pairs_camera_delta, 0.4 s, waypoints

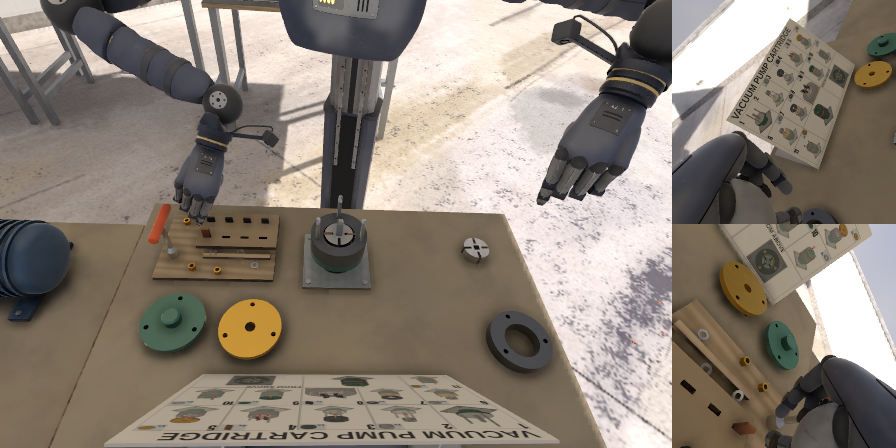R -272 -19 742, -40 66 64, 2 70 -71, 5, tips 15 32 124, 16 61 126, 6 43 74, -10 40 66, -22 40 59. L 300 -46 521, -6 67 74, 62 -56 55, 5, tips 15 -32 125, 15 -61 126, 7 -44 74, -10 -40 66, -21 -39 59. Base. Camera 1490, 6 -66 -75

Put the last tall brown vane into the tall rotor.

R: position x=-1 y=+28 z=+32 rotation rx=+0.1 ry=-0.1 rz=+0.2 grip=+1 thumb thumb_x=+0 thumb_y=-1 thumb_z=+0 index index_x=-1 index_y=+1 index_z=+0 middle middle_x=+0 middle_y=+0 middle_z=+0 ring ring_x=+0 ring_y=+0 ring_z=-1 little little_x=+0 little_y=+0 little_z=+0 | L: position x=+0 y=+1 z=+0 thumb thumb_x=+0 thumb_y=+1 thumb_z=-1 index index_x=+0 index_y=+0 index_z=-1 middle middle_x=+0 middle_y=+0 middle_z=+0 ring ring_x=+0 ring_y=+0 ring_z=+0 little little_x=+0 little_y=+0 little_z=+0 | base forward=+0 left=+0 turn_left=+0.0
